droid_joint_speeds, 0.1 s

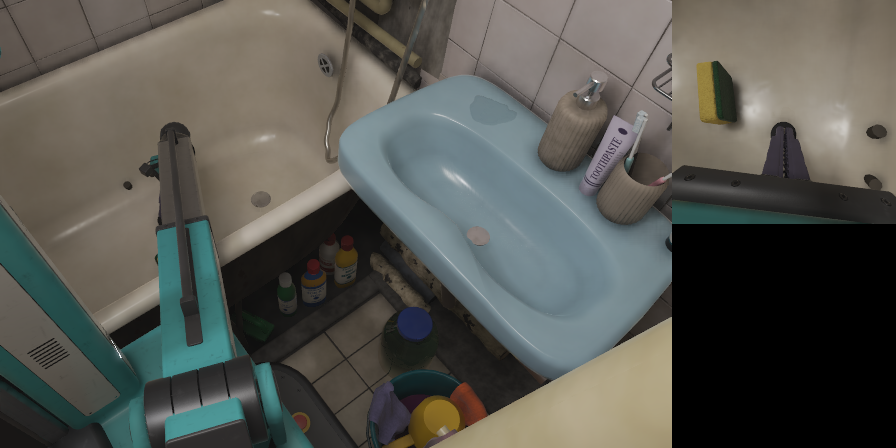R joints -70 67 368 20 -78 59, 239 761 39, -36 -3 -93, -8 100 0, 3. Torso joints 304. Camera 40 -263 1379, 35 44 -83, 80 -60 2

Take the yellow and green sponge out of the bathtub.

[-0.01, 0.00, -0.004, -0.04, 0.07, 0.05, 1.00, 0.000]
